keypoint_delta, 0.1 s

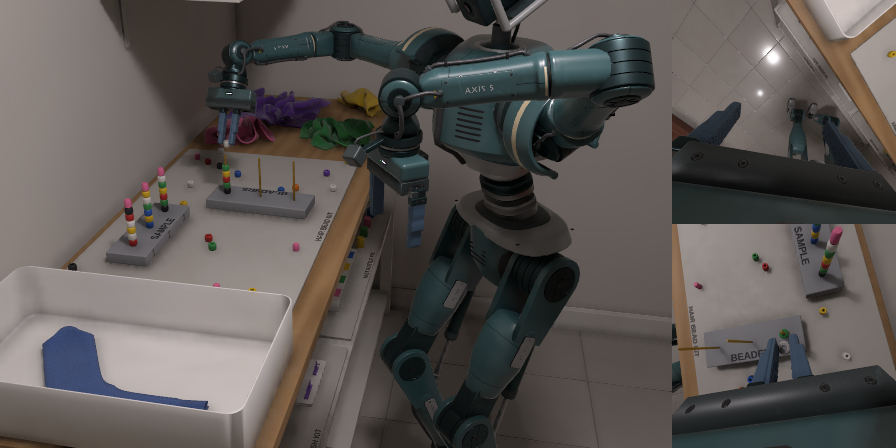R -258 637 1682, -11 86 -50, -98 -1 20, 16. L 95 528 1034, 0 100 0, -41 0 91, 110. Base. Camera 805, 0 46 89, 100 -1 0

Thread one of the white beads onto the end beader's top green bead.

R497505477492501502508501499 L500500500 B500500500
